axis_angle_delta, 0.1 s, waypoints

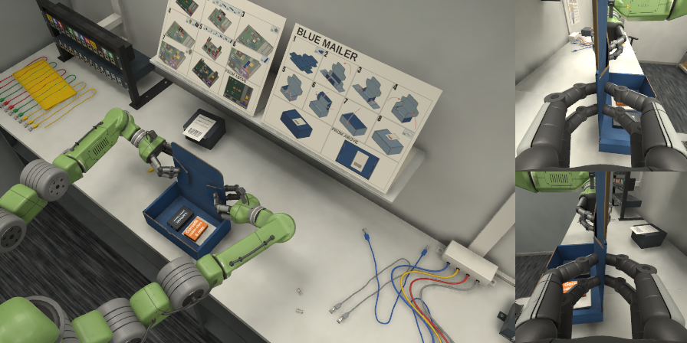R 670 -135 1018, 9 93 -34, 100 -10 0, 2, tips 18 -9 143, 18 8 143, -18 8 143, -18 -7 141. L 676 36 1019, 4 -94 -34, -100 -5 0, 2, tips 19 10 142, 18 -8 141, -18 -8 141, -18 8 140. Base. Camera 131 -666 2168, 48 35 -81, 58 -81 0

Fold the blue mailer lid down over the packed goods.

right position: -1.2 0.8 -0.6; rotation: -0.08 -0.98 0.20 9.4; gripper: 0.0; thumb: 0.0 0.8 -0.3; index: 0.0 -1.4 -0.6; middle: 0.0 -1.5 -0.6; ring: 0.0 1.3 -0.5
left position: -1.3 -0.8 -0.6; rotation: 0.06 -0.98 -0.19 9.6; gripper: 0.0; thumb: 0.0 -0.5 -0.2; index: 0.0 1.1 -0.5; middle: 0.0 1.0 -0.4; ring: 0.0 -0.9 -0.3
base: 0.0 0.0 0.0
